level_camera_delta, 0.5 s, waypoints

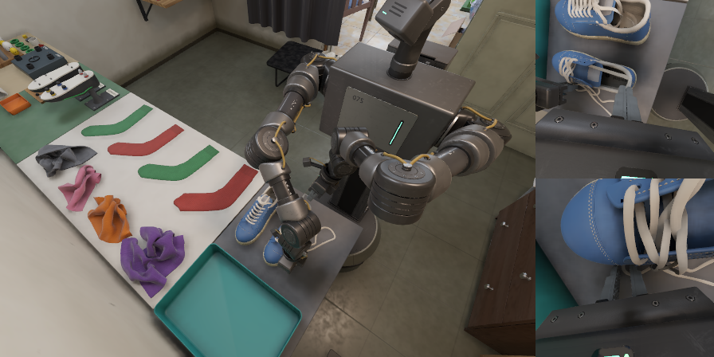R 47 903 251, 0 100 0, 58 0 81, 18. L 122 780 448, -36 93 -5, 56 26 79, 0. Base. Camera 920, -4 83 56, 100 4 0

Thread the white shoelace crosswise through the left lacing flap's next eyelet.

R500507500500500500485 L500500500500500500501 B500500500
